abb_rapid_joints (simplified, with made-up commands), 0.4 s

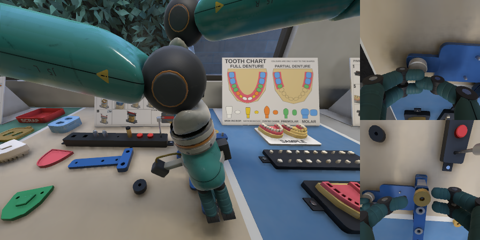R joints 88 30 -79 84 -94 82 -115, 465 -8 887, 1 0 -100, 99 12 1, 34, tips 0 -26 129, 12 24 131, -12 25 130. L joints 80 30 -86 106 -108 58 94, 337 -74 824, -1 -35 -94, 100 -1 -1, 0, tips 0 2 127, 12 -2 128, -12 -2 130. Torso joints 485. Base. Head 0 28. Camera 199 0 1070, 88 0 -47, 0 -100 0
T_ROB_R: MoveAbsJ [88.5,30.0,-79.2,84.2,-94.4,81.7,-114.5], v10, fine, tool0;
T_ROB_R: g_MoveTo 33.7;
T_ROB_R: Set_thumb [0.0,-26.2,129.1];
T_ROB_R: Set_index [11.5,24.2,130.8];
T_ROB_R: Set_middle [-11.5,24.8,130.3];
T_ROB_L: MoveAbsJ [79.8,30.4,-85.7,106.5,-108.2,57.7,94.0], v10, fine, tool0;
T_ROB_L: g_MoveTo 0.0;
T_ROB_L: Set_thumb [0.0,2.3,127.4];
T_ROB_L: Set_index [11.5,-2.1,128.0];
T_ROB_L: Set_middle [-11.5,-2.2,129.5];
Set_torso [485.5];
Set_base [0.0,0.0,0.0];
Set_head [0.0,28.0];

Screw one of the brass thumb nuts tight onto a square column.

T_ROB_R: MoveAbsJ [89.1,29.9,-80.2,83.5,-93.6,80.9,-158.2], v10, fine, tool0;
T_ROB_R: g_MoveTo 20.7;
T_ROB_R: Set_thumb [0.0,-20.2,130.1];
T_ROB_R: Set_index [11.5,17.0,130.8];
T_ROB_R: Set_middle [-11.5,17.2,131.0];
T_ROB_L: MoveAbsJ [79.5,30.4,-85.9,106.2,-108.4,57.4,93.8], v10, fine, tool0;
T_ROB_L: g_MoveTo 0.4;
T_ROB_L: Set_thumb [0.0,-2.6,124.4];
T_ROB_L: Set_index [11.5,1.9,127.1];
T_ROB_L: Set_middle [-11.5,2.7,126.7];
